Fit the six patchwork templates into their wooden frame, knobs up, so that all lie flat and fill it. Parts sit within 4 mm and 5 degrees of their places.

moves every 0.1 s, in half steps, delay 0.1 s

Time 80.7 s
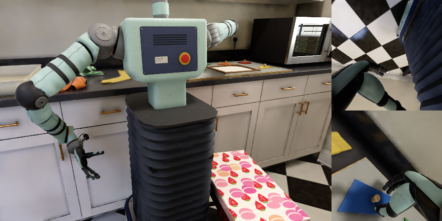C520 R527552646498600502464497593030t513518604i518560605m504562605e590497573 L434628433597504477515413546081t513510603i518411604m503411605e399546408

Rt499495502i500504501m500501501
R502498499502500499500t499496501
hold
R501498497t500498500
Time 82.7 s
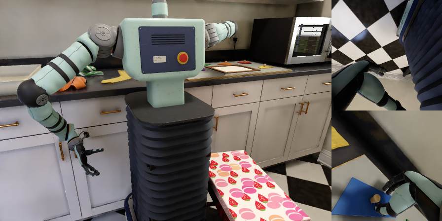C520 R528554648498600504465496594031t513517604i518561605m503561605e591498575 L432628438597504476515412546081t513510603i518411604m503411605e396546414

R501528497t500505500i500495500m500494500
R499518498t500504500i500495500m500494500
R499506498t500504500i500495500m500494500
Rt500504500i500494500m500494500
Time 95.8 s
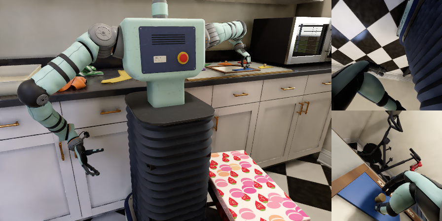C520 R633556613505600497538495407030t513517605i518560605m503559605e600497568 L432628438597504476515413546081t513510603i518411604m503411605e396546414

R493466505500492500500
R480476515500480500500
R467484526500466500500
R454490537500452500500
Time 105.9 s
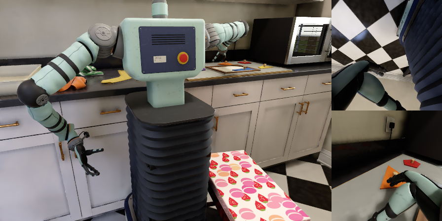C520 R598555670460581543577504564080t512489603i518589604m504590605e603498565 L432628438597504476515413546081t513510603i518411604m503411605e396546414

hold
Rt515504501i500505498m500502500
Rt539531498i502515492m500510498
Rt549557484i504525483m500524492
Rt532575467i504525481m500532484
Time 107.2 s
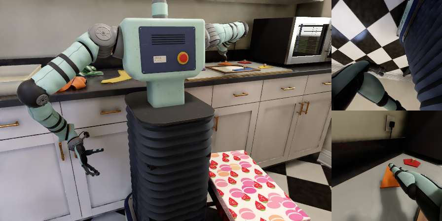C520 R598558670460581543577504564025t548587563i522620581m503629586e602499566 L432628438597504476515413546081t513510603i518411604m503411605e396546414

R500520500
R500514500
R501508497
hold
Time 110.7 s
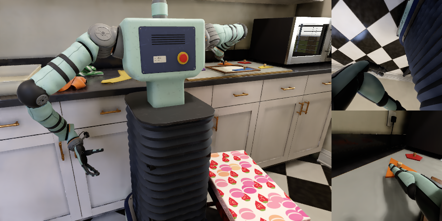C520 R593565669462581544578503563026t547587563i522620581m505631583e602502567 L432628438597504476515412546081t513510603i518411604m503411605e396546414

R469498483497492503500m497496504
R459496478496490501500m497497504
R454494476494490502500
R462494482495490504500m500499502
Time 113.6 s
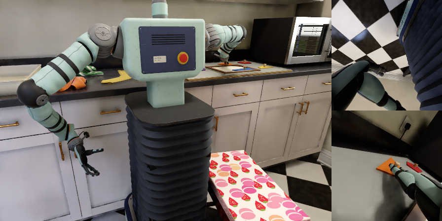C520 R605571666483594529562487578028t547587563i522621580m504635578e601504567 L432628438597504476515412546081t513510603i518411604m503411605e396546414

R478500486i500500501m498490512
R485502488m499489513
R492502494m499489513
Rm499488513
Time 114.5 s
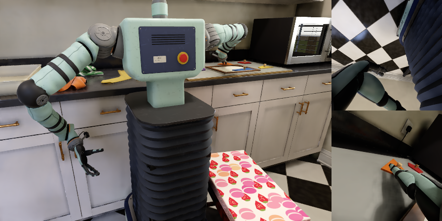C520 R602570664483594530560486579026t547587563i522621581m503632581e602502566 L432628437597504476515412546081t513510603i518411604m503411605e396546414

R496470495m499488512
R493448492m499489510
R486428490m499495505
R478430484m501506495
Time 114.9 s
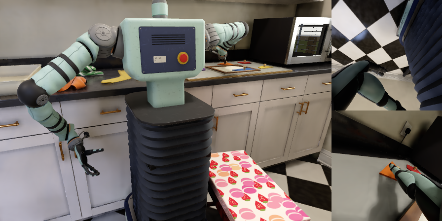C520 R601564664482594529560487579020t547587563i522621581m503620594e603498565 L432628438597504476515413546081t513510603i518411604m503411605e396546414

R472442480m501509492
R477460483m501508492
R483476489
R492488494m500502497
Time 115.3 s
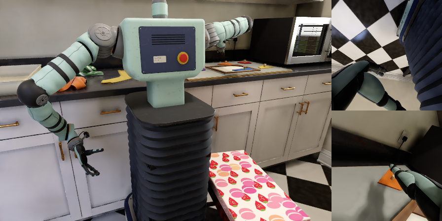C520 R596552661482594528560488579024t547587563i522621581m503626588e606492560 L432628437597504476515412546081t513510603i518411604m503411605e396546414

Rm500501499
hold
hold
Rt503498501i500498502
Rt516484509i499492508m500495505
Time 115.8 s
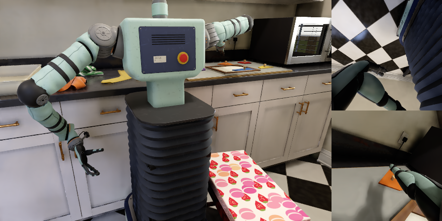C520 R595551660482594528560488579025t547587563i522621581m503629586e606492560 L432628438597504476515413546081t513510603i518411604m503411605e396546414

Rt518460525i497483515m500483513
Rt500437537i496476518m500470517
Rt463424533i497477514m500469513
Rt451438518i498484508m500480507
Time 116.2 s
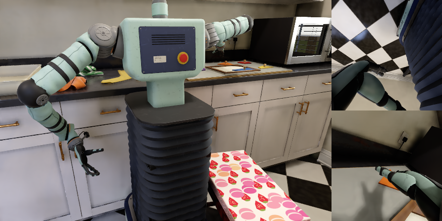C520 R595551660482594528560488579043t564553585i520605596m503612599e606492560 L432628438597504476515413546081t513510603i518411604m503411605e396546414

Rt465462503m500490502
Rt483482497
Rt496493498m500498500
R497494497t494507501i500496500m500493500
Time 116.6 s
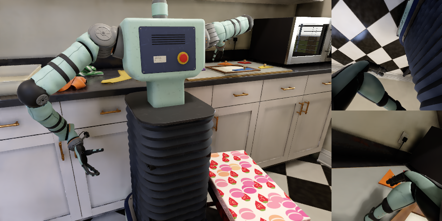C520 R595551660482594528560488579080t518492604i518586605m504591605e606492560 L432628438597504476515413546081t513510603i518411604m503411605e396546414

R493488492497502499500t496515501i500491500m500488500
R478486480496510499500t497515501i500492499m500488500
R456490465495518498500t499512500i500495498m500488500
R433490447492526494500t499512500i500493499m500488500
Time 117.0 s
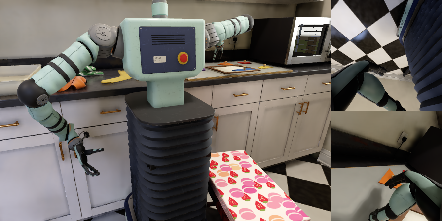C520 R592550658483595527563490577062t513503605i517576606m504580605e606491560 L432628438597504476515413546081t513510603i518411604m503411605e396546414

R415492432489534491500t500508500i500489500m500488500
R404494423487540492500t500506500i500488500m500489500
R396496420485544494500t500503500i500495500m500495500e456492545
R396496420483544495500t500503500i500496500m500496500e441488555
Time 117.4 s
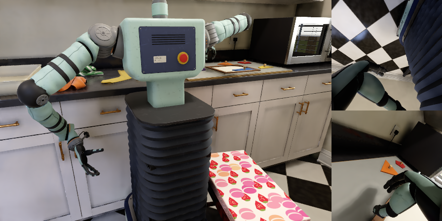C520 R575549645494597523580491560039t513513605i517566605m504565605e603489563 L432628438597504476515413546081t513510603i518411604m503411605e396546414

R396496420482542496500t500503500i500497500m500499500e427488559
R397500417482542496500t501516497i500489498m500494499e417486559
R397502417482544498500t500504500i500498500m500499500e408478553
R404506423483542500500t500497500i500502500e408478545
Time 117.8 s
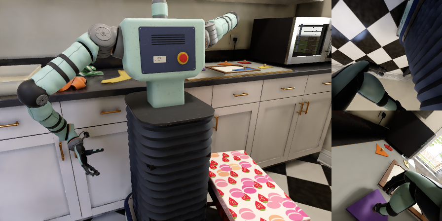C520 R552549627502599513595494532028t513519604i517559605m504561605e589486574 L432628438597504476515413546081t513510603i518411604m503411605e396546414

R418512433484536501500i500505501e421494536
R437516448487528500500m500501500e441502525
R460518465492518501500m500501500e457502515
R479512482494510502500
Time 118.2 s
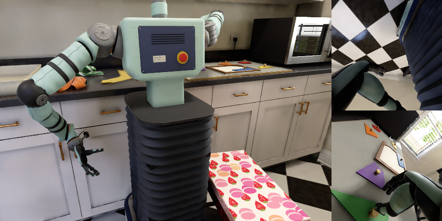C520 R534552612505600502600495506031t513517604i517561605m504561605e572484582 L432628438597504476515412546081t513510603i518411604m503411605e397546414

R493504492
hold
hold
hold
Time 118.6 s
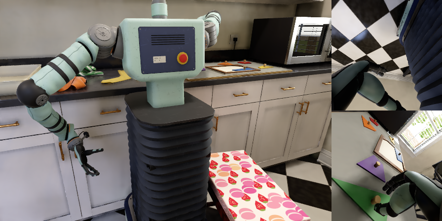C520 R531554610504600499600496501032t513517604i517561605m504562605e569484583 L432628438597504476515413546081t513510603i518411604m503411605e396546414

hold
hold
R502500499
hold
R504498499
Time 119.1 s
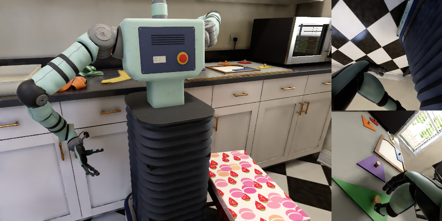C520 R531554610504600499600496501032t513517604i517561605m504562605e569485583 L432628438597504476515412546081t513510603i518411604m503411605e396546414

hold
hold
R500514500t500503500i500497500m500497500
R500532500t500505500i500495500m500495500
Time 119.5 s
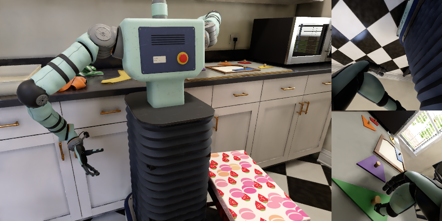C520 R532554610504600499600496501032t513517604i517561605m504562605e569485583 L432628438597504476515412546081t513510603i518411604m503411605e396546414

R502528499i500495500
R501518497t500504500i500495500m500495500
R501508497t500504500i500495500m500495500
Ri500495500m500495500
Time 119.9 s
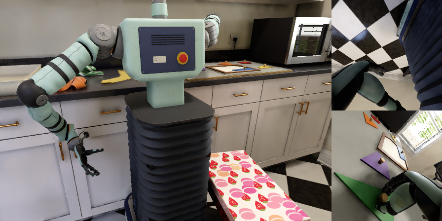C520 R531560610504600499600496501022t513522604i517556605m504556605e568489585 L432628438597504476515412546081t513510603i518411604m503411605e396546414

Rt500504500i500495500m500495500
Rt500504500i500495500m500495500
Rt500504500i500494500m500495500
R501496497t500502500i500497500m500495500
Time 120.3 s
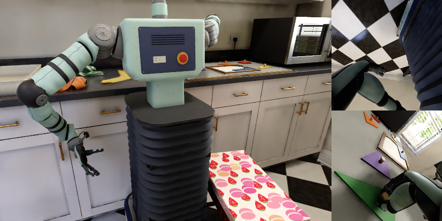C520 R531561610504600499600496501012t513526604i517550606m504550605e568489585 L432628438597504476515412546081t513510603i518411604m503411605e396546414

R501486497t500499500i500500499m500495500
R502474499t500503500i500496499m500500499
R506462504t500508498i500494498m500500499
R512452511502498499500t500508498i500495499
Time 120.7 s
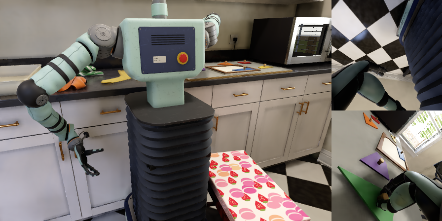C520 R531558610504600499600496501010t513525605i518548605m504546606e568487584 L432628438597504476515412546081t513510603i518411604m503411605e396546414

R531454527502494499500t500506498m500499499
R549462544500490500500m500498499
R569476565500484500500i499495498
R581488580500482500500t501506498
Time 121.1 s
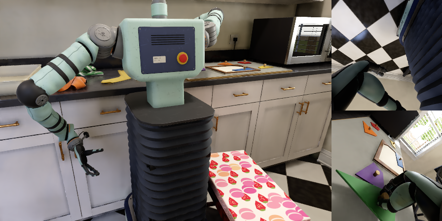C520 R538549616504600500600496506008t512527604i518548606m503548605e573481581 L432628437597504476515412546081t513510603i518411604m503411605e396546414

R588494588500482500500t501507498i500495498
R592498589502480499500
R592500589504478499500
R592498589504478499500
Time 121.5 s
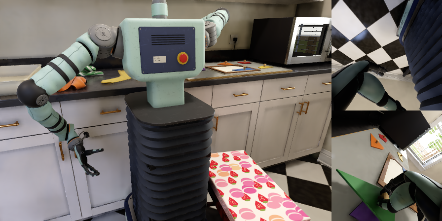C520 R556548635504600499598497520007t512527604i518547605m503547605e579482578 L432628438597504476515412546081t513510603i518411604m503411605e396546414

R592498589502480499500
R590498589502480499500
R585498585504480499500
R577500575504482501500
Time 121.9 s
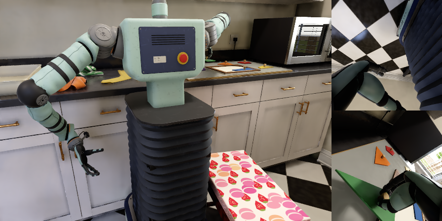C520 R576548656504600499594497535007t512527604i518547605m503547605e580488580 L432628438597504476515412546081t513510603i518411604m503411605e396546414

R558510558504486501500
R539522539504492499500
R519536519
R506544504502498499500
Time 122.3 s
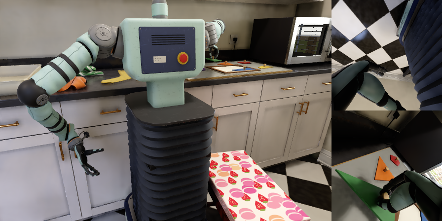C520 R590551669503600500590497544007t512527604i518547605m503547605e574497584 L432628438597504476515413546081t513510603i518411604m503411605e396546414

R502538499502498499500
R501528497t502507498m500498499
R499516498
R499506498
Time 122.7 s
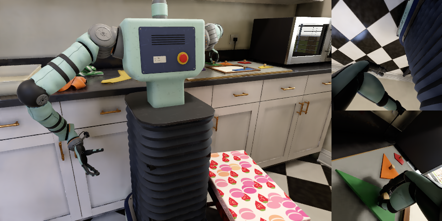C520 R591559670504600501589496545007t513527604i518547605m503547605e573502585 L432628438597504476515413546081t513510603i518411604m503411605e396546414

R499502498
R499500498
hold
hold
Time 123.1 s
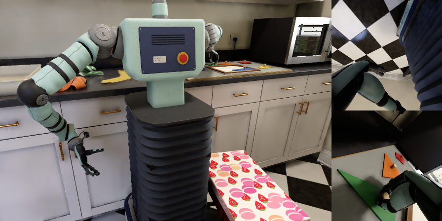C520 R591561670504600501589496545007t513527604i518547605m503547605e573503585 L432628438597504476515412546081t513510603i518411604m503411605e396546414

hold
hold
R499498496
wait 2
R501496497t501505499
Rt500502500i500499500m500499500
R499494498t500499500i500501500m500501500
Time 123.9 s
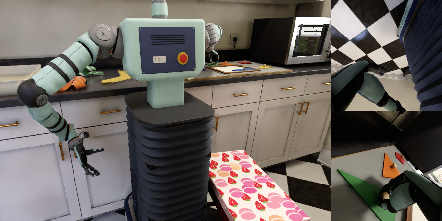C520 R591561670504600501589496545007t513527604i519547605m503547605e573503585 L432628438597504476515413546081t513510603i518411604m503411605e396546414

Rt500499500i500502500m500502500
R501494496t500498500i500502500m500502500
R501494496t500498500i500502500m500503500
Rt500495500i500507500m500507500
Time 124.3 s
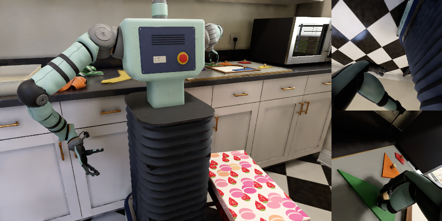C520 R591560670504600501589496545012t513525604i519550606m503549605e573503585 L432628438597504476515413546081t513510603i518411604m503411605e396546414

R499490498t500491500i500512500m500512500
R499476498t500493500i499510500
R501462497t500496500
R501466497
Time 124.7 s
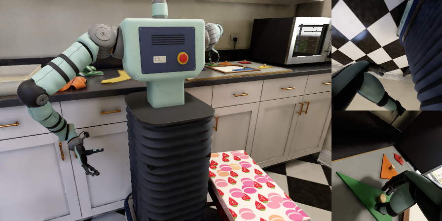C520 R590557670504600501589496545030t513518604i518561606m503560605e574501585 L432628438597504476515413546081t513510603i518411604m503411605e396546414

R501476497
R504478499503500501500
R508478499508502504500
R517478500516504509500
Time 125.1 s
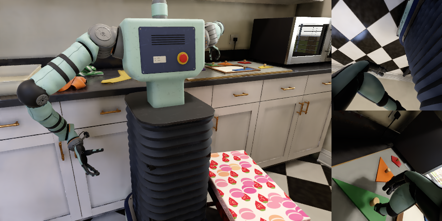C520 R591552670503600503589496545032t513517604i518562606m503561605e574498584 L432628438597504476515413546081t513510603i518411604m503411605e396546414

R530480500526508514500
R545490501539512520500
R553496505546514524500
R549500506546512522500
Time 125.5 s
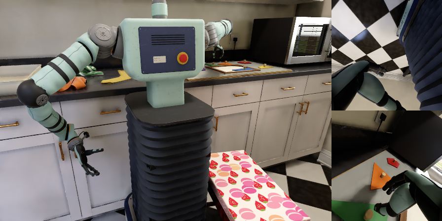C520 R598549672492596527593497537032t513517604i518562606m503562605e585495579 L432628438597504476515412546081t513510603i518411604m503411605e396546414

R542502505541510520500
R528502501530506513500
R515502499517504507500
R506500498508502504500
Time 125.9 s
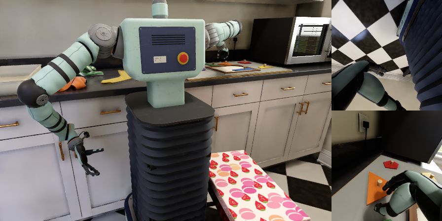C520 R606550674484584551595500530032t513517604i518562606m503562605e596497572 L433628438597504476515413546081t513510603i518411604m503411605e396546414

hold
R501496497
hold
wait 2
L499500498e490498508
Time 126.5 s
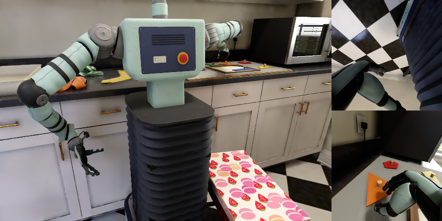C520 R606550674483583553595501530032t513517604i518562606m503562605e596497571 L432628438597504476515413546081t513510603i518411604m503411605e396546414

R501494497e504510499 L501506497e471494521
Re506514498 L501514497e459498529
Re506514498 L499522498e458506532
R498494501e508518497 L497528499e461514533
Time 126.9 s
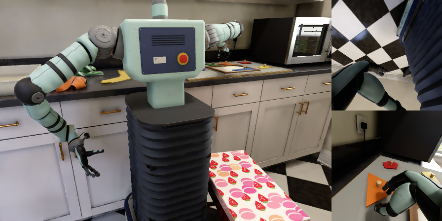C520 R607550674483583553595500530032t513517604i518562606m503562605e597499571 L433630437597504475515413546081t513510603i518411604m503411605e391545417

Re508520497 L499530498e467518533
Re509520495 L499532498e471522531
Re507522495 L499534498500500500500e473526531
R501496496e506526498 L499534498e474528530
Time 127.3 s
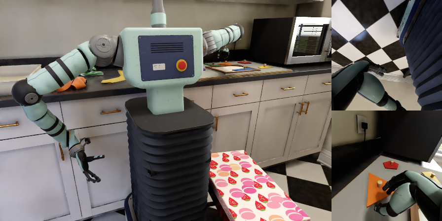C520 R606550674483583553595500530032t513517604i518562606m503562605e599503570 L433637437597504475515413546081t513510603i518411604m503411605e384549424

R501496497e506524498 L500528500e478522527
R499498498e502520499 L500522500e481518524
Re501514502 L500516500e484512522
R501498497 L500508500e488506519
